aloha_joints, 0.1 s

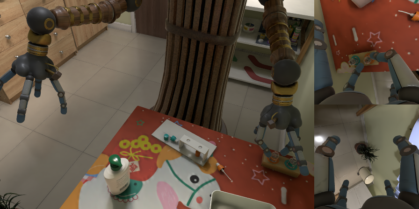R joints 2 4 3 99 0 -73 45, 707 -300 200, 50 -5 -87, 54 -76 35, 195, tips 0 -110 179, 110 0 179, 0 109 179, -110 0 179. L joints -6 -29 26 107 4 -56 109, 374 494 67, 35 26 -90, 59 -81 0, 34, tips 0 27 179, 142 0 161, 0 -27 178, -142 0 161. Torso joints 598. Base. Camera 1004 375 762, -63 -36 -69, -50 87 0
[-0.101, -0.506, 0.460, 1.871, 0.070, -0.986, 1.911, 0.17, 0.000, 0.027, 0.179, 0.142, 0.000, 0.161, 0.000, -0.027, 0.178, -0.142, 0.000, 0.161, 0.038, 0.077, 0.059, 1.721, -0.004, -1.275, 0.781, 1.00, 0.000, -0.110, 0.179, 0.110, 0.000, 0.179, 0.000, 0.109, 0.179, -0.110, 0.000, 0.179, 0.598, 0.000, 0.000, 0.000]

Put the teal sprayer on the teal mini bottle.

[-0.101, -0.506, 0.460, 1.871, 0.070, -0.986, 1.911, 0.17, 0.000, 0.027, 0.179, 0.146, 0.000, 0.158, 0.000, -0.027, 0.178, -0.146, 0.000, 0.158, 0.038, 0.077, 0.059, 1.721, -0.004, -1.274, 0.781, 1.00, 0.000, -0.110, 0.179, 0.110, 0.000, 0.179, 0.000, 0.109, 0.179, -0.110, 0.000, 0.179, 0.598, 0.000, 0.000, 0.000]
